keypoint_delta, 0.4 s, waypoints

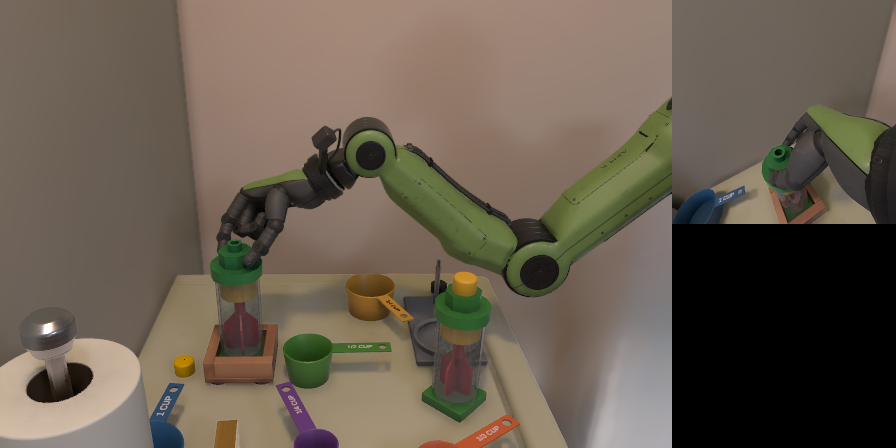R -132 369 737, -46 72 -52, -75 0 66, 25, tips 17 19 124, 15 73 125, 6 45 63, -10 43 55. Base. Camera 553, 0 41 91, 100 0 0

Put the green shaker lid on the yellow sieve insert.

R450469461614560588574559555t499491500i500509500m500499505r500498505 B500500500
